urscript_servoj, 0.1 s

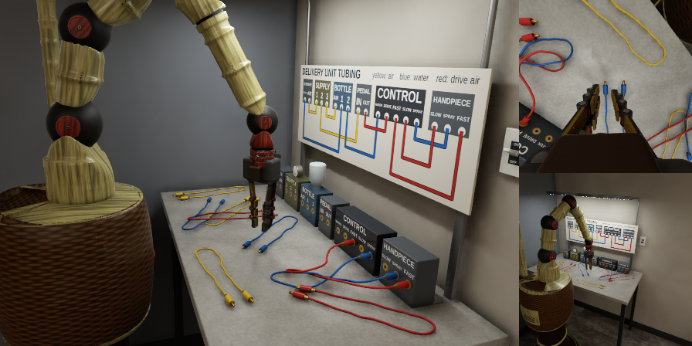R joints 11 11 33 108 -1 28 126, 487 -87 97, 0 -1 -100, -70 72 0, 24. Torso joints 257. Base. Camera 128 -1084 516, 32 91 -26, 94 -33 2
servoj([0.1864, 0.1898, 0.5779, 1.8792, -0.0099, 0.4898, 2.1948])
rq_move(208)
set_torso([0.257])
set_base([0.000, 0.000, 0.0000])

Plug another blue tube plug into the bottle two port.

servoj([0.1817, 0.1985, 0.5807, 1.8733, -0.0107, 0.4843, 2.2001])
set_base([0.000, 0.000, -0.0001])
